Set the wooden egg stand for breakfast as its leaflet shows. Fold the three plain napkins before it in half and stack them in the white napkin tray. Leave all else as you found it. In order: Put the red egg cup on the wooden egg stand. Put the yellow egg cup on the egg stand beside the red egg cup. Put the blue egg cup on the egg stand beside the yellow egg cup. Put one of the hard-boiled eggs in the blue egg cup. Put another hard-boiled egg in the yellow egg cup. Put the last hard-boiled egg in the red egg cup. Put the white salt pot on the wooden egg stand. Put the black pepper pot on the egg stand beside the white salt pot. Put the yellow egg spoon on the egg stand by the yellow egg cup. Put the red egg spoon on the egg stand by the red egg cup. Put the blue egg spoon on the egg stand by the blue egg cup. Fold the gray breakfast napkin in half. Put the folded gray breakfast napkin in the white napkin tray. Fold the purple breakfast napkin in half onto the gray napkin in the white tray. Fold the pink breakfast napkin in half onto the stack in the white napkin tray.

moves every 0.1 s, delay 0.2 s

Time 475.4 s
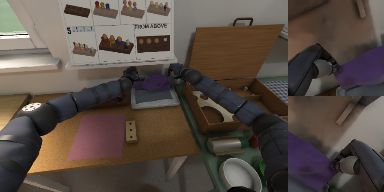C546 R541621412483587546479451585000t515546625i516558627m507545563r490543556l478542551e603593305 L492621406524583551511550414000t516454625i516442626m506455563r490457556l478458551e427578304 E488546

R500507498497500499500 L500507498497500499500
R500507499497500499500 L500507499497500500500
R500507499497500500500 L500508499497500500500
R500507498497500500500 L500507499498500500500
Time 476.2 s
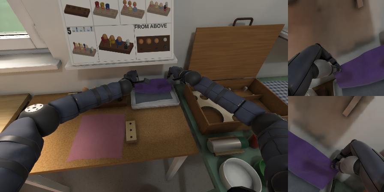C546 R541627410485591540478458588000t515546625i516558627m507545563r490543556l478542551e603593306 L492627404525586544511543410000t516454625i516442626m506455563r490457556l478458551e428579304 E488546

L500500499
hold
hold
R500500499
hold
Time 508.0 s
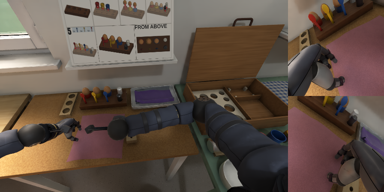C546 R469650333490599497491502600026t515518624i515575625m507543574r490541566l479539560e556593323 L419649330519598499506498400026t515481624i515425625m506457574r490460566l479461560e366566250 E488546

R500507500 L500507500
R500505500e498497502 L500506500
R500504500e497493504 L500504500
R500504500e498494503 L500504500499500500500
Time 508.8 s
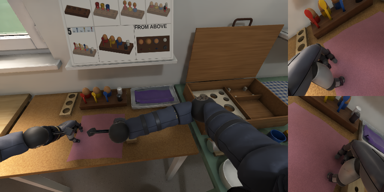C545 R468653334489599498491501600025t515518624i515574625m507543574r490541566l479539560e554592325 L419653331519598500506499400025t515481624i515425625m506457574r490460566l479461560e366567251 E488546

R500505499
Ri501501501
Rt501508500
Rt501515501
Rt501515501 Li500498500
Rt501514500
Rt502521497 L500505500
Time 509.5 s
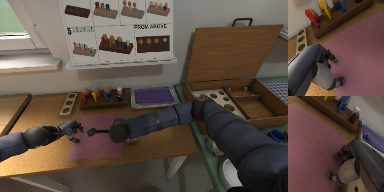C545 R468653333489599498491501600018t516526625i515575626m507543574r490541566l479539560e554592325 L419653331519598500506499400025t515482624i515425625m506457574r490460566l479461560e366567251 E488546

Rt503526494
Rt503518496
Rt501502499 Li500499501
Rt500491502
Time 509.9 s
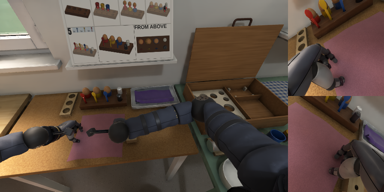C545 R468653333489599497491502600000t517546623i516574626m507543574r490541566l479539560e554592325 L419653331519598500506499400026t515482624i515425625m506457574r490460566l479461560e366567251 E488546

Li500498501
Rt500495501
Li500497500
hold
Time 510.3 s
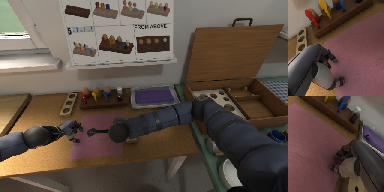C545 R468653333489599498491501600002t517541624i516573626m507543574r490541566l479539560e554592325 L419652331519598500506499400025t515482624i515426626m506457574r490460566l479461560e367567251 E488546

Lt501493500
Lt501485501
Lt501485501
Lt501484500
Lt501479497
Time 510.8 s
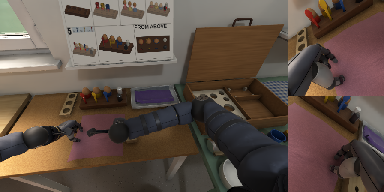C545 R468653333489599498491501600004t517539625i516573626m507543574r490541566l479539560e554592325 L419652331519598500506498400021t515477626i515424625m506457574r490460566l479461560e366567251 E488546

Lt502473494
Lt502472493
L499506503501500500500t501472492
R501505501 Lt501495498
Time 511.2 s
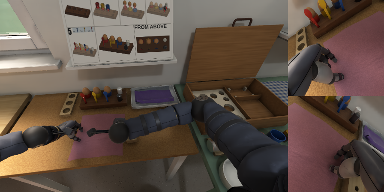C545 R468653334489599498491501600004t517539625i516573626m507543574r490541566l479539560e554592325 L419652330519598498506497400007t516462625i515423626m506457574r490460566l479461560e366567252 E488546

Lt501509503
Lt501514504
Lt500511503
Lt500506502
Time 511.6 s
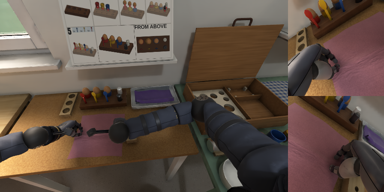C545 R468653333489599498491501600004t517539625i516573626m507543574r490541566l479539560e554592325 L419653331519598500506499400000t517452622i515426625m506457574r490460566l479461560e367567251 E488546

hold
Rt499489500
Rt499486500 Lt500502500
Rt499484500
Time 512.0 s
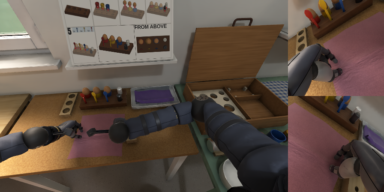C545 R468653333489599498491501600004t517539625i516573626m507543574r490541566l479539560e554592325 L419653331519598500506499400002t517459624i515426625m506457574r490460566l479461560e366567251 E488546

Rt499487500
Rt499492500
hold
hold
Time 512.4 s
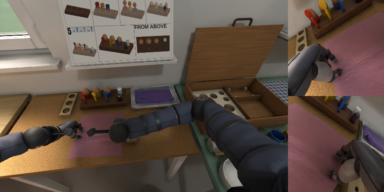C545 R468653333489599498491501600022t516521625i516573626m507543574r490541566l479539560e554592325 L419653331519598500506499400004t517460624i515426625m506457574r490460566l479461560e366568251 E488546

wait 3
Lt499512501
Lt499516500
Lt499516500
Lt498515500
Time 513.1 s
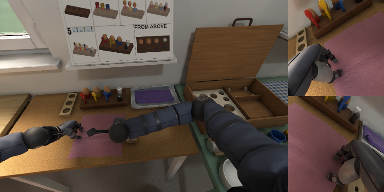C545 R468653333489599498491501600024t515519625i516573626m507543574r490541566l479539560e554592325 L419653331519598500506499400010t517467624i515426625m506457574r490460566l479461560e366568251 E488546

hold
hold
hold
hold
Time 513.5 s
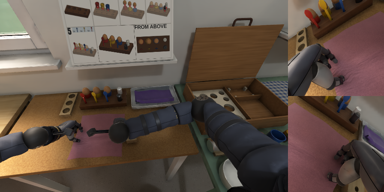C545 R468653333489599498491501600024t515519625i516573626m507543574r490541566l479539560e554592325 L419653331519598500506499400024t515481624i515426625m506457574r490460566l479461560e366568251 E488546

hold
R501505500501500499500e499498501 L500505499501500500500
R501506500502500500500e497496502 L500506499503500501500
R501506500501500500500 L499506499503500501500
Rt499499500 L499506499t500502501
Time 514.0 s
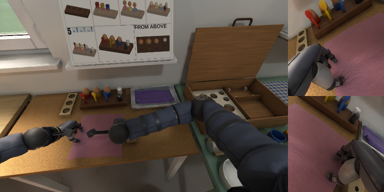C545 R468653333489599500491499600024t515519624i516574626m507543574r490541566l479539560e554591325 L419653331519598503506502400026t515481624i515423626m506457574r490460566l479461560e366568250 E488546

Rt499498500
Rt499497500 Lt499503502
Rt500506501 Lt499504501
Rt501515501 Lt499504501
Lt499505500
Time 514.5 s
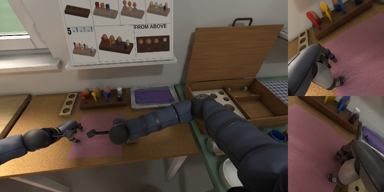C545 R468653333489599500491499600025t515519624i516574626m507543574r490541566l479539560e554590325 L419652331518598504506503400026t515481625i515423626m506457574r490460566l479461560e366568249 E488546

Lt499506500
hold
Lt499507499
Rt501511498 Lt499508499
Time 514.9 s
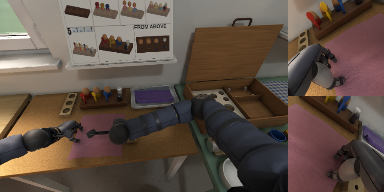C545 R468652333489599499491500600020t515524626i516575626m507543574r490541566l479539560e554590326 L419652331518598504506503400026t515481624i515423626m506457574r490460566l479461560e366568250 E488546

hold
Lt499508501
Lt499508502
R501507504 Lt499507503
Lt499506503
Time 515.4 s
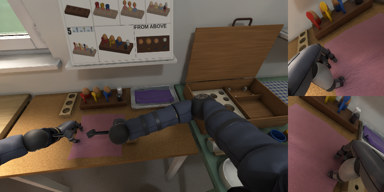C545 R468652332489599499490500600020t515524626i516575626m507543574r490541566l479539560e554590326 L419652331518598504506503400027t515482624i515423626m506457574r490460566l479461560e366569250 E488546

hold
Lt501493501
Lt502480499
Lt502475496
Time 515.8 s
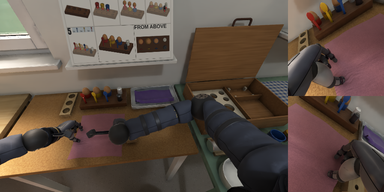C545 R468652333489599499490500600020t515524626i516575626m507543574r490541566l479539560e554590326 L419652331518598504506503400025t515480626i515423626m506457574r490460566l479461560e366568250 E488546

Lt502472494
Lt501472493
Lt501472492
Lt501474489
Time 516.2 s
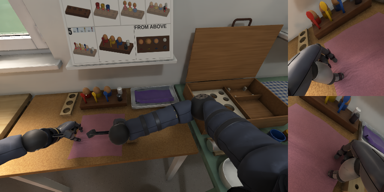C545 R468652333489599499491500600019t515525626i516575626m507543574r490541566l479539560e554590326 L419652330518598503506502400007t517462624i515423626m506457574r490460566l479461560e366568250 E488546

Lt501496499
Lt500512505
Lt500518507
hold
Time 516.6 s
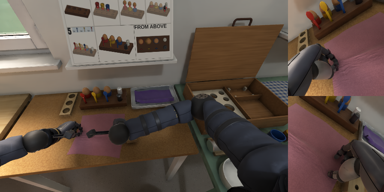C545 R468652333489599499490500600020t515524626i516575626m507543574r490541566l479539560e554590326 L419653331518598505506504400000t517447620i515426625m506457574r490460566l479461560e366569249 E488546

Lt500507502
hold
Lt500506502
hold
R501506504
hold
R501505504
hold
R501504504
hold
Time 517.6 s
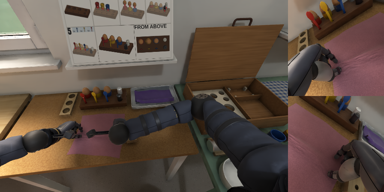C545 R468652332489599499491500600020t515524626i516575626m507543574r490541566l479539560e554590326 L419653331518598505506504400000t517455623i515426625m506457574r490460566l479461560e366569249 E488546

Rt501510499
Rt501510499
Rt501511499
hold
Rt501511499
hold
R501504504
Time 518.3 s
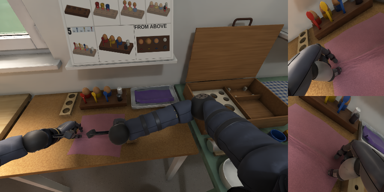C545 R468652332489599499491499600017t516527627i516575626m507543574r490541566l479539560e554590326 L419653331518598505506504400000t517455623i515425625m506457574r490460566l479461560e366569249 E488546

hold
Rt501511498
hold
R500504503500500499500t501512499
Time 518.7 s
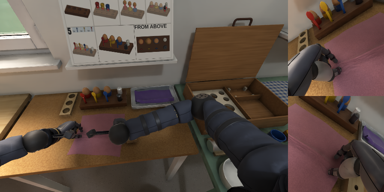C545 R468652333489599499491499600015t516529627i516575626m507543574r490541566l479539560e554590326 L419653331518598505506504400000t517455623i515426625m506457574r490460566l479461560e366569249 E488546

hold
Rt501511498
R501504504500501500500
Rt501509498
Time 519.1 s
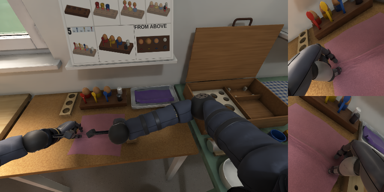C545 R468652333489599499490500600012t516532628i516575626m507543574r490541566l479539560e554590326 L419653331518598505506504400000t517455623i515425625m506457574r490460566l479461560e366569249 E488546

R501503503500500499500
R501503503500500499500
R500503503
hold
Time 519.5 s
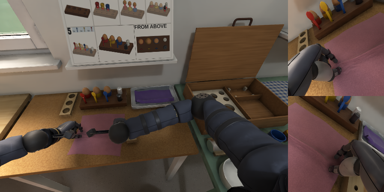C545 R468652333490599498490501600008t517536627i516575626m507543574r490541566l479539560e554590326 L419653331518598505506504400000t517455623i515425625m506457574r490460566l479461560e366569249 E488546

hold
R500502503497501499500
R500502504495501499500
R500501503
Lt499508502
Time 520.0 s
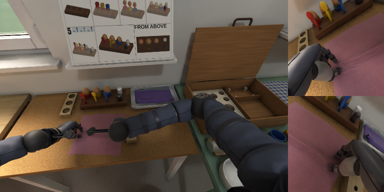C545 R468652333490599494491505599003t517540626i516573626m507543574r490541566l479539560e554589326 L419653331518598505506504400000t517456623i515425625m506457574r490460566l479461560e366569249 E488546

R500502501499500500500 Lt498513503
hold
Lt499509502
Lt498511502
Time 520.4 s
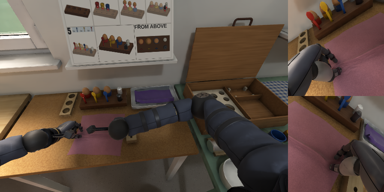C545 R468652333490599493491506599002t517541626i516573626m507543574r490541566l479539560e554589326 L419653331518598505506504400002t517457623i515424626m506457574r490460566l479461560e366569249 E488546

Rt499494499 Lt497512502
Rt501495498 Lt498509502
Rt500491499 Lt499505502
Rt499484500 Lt500503502
